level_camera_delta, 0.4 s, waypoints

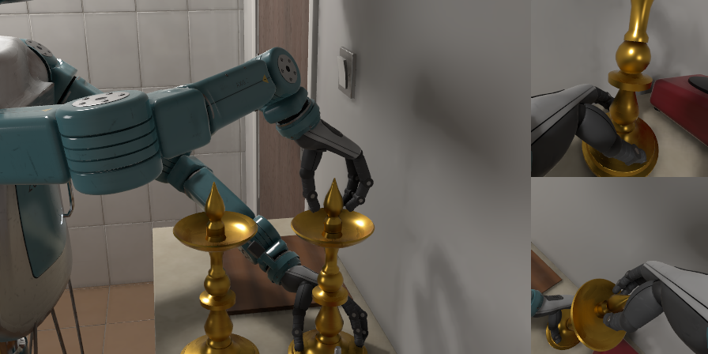R 99 373 884, 0 100 -1, 97 1 25, 37, tips 15 21 124, 24 73 125, 6 73 125. L 102 621 883, 8 66 -74, -100 9 -2, 83, tips 19 1 125, 21 -96 126, 6 -98 125. Base. Camera 648, 0 35 94, 100 0 0

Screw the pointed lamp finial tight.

R501500498501409501501t499499500i500500500m501500500 L499505501501500501498t496499500i500500500m498503501
